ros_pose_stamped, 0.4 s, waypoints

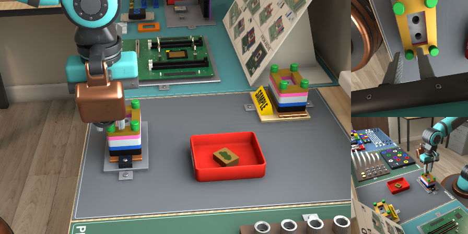R 508 224 84, 0 0 -100, 90 44 0, 26. Camera 851 -328 506, -31 78 -55, 94 35 -3
pose: {position: {x: 0.5085, y: 0.2245, z: 0.0837}, orientation: {x: 0.528, y: 0.849, z: 0.002, w: 0.001}}
gripper: {position: 0.0265}

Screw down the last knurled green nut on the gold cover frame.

pose: {position: {x: 0.5085, y: 0.2245, z: 0.0808}, orientation: {x: 0.523, y: 0.852, z: 0.001, w: 0.001}}
